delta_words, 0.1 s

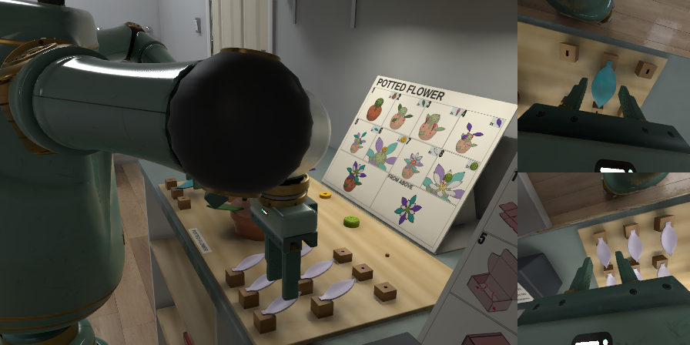R 30 356 585, 1 100 0, -38 0 93, 42. L -154 385 1080, 1 100 0, -37 0 93, 57. Base. Camera 434, 0 32 95, 100 1 0

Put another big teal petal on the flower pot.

R right 0 L left 1 down 4 tipaway 0 B500500500
